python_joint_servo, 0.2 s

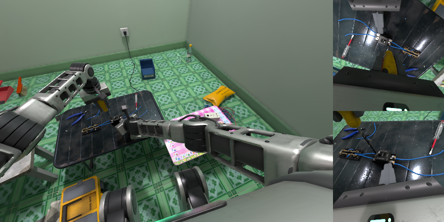R joints 47 -10 -87 33 -2 -18 -113, 569 121 303, 67 43 -60, 54 -84 0, 0. L joints 63 11 -53 37 50 -85 40, 598 179 410, 2 -1 -100, -35 94 -2, 27. Torso joints 21. Base. Head -15 50. Camera 114 -19 889, 62 -16 -77, -25 -97 0
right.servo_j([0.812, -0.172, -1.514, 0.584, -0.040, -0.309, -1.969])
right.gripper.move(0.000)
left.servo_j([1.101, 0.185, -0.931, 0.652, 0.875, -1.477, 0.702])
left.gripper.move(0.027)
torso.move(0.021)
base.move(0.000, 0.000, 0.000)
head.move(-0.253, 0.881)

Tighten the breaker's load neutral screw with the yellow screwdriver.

right.servo_j([0.810, -0.168, -1.513, 0.588, -0.043, -0.311, -1.968])
left.servo_j([1.111, 0.168, -0.926, 0.619, 0.867, -1.481, 0.754])
left.gripper.move(0.000)
